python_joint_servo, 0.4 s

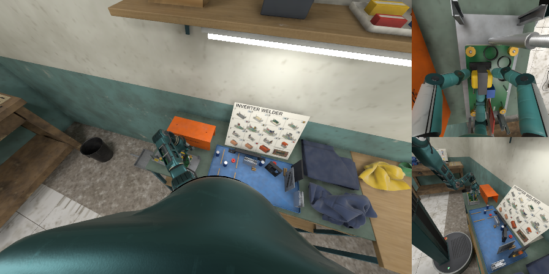R joints -42 24 71 -37 -93 -101, 433 237 52, -10 -3 -99, -75 66 5, 43, tips 0 -31 151, 29 17 152, -22 13 149. Torso joints 782. Base. Camera 98 13 843, 53 10 -84, 19 -98 0
arm.servo_j([-0.735, 0.419, 1.231, -0.653, -1.631, -1.768])
arm.gripper.move(0.043)
arm.move_thumb(0.000, -0.031, 0.151)
arm.move_index(0.029, 0.017, 0.152)
arm.move_middle(-0.022, 0.013, 0.149)
torso.move(0.782)
base.move(0.000, 0.000, 0.000)

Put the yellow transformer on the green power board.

arm.servo_j([-0.735, 0.417, 1.287, -0.655, -1.675, -1.801])
arm.move_index(0.028, 0.016, 0.152)
arm.move_middle(-0.022, 0.012, 0.149)
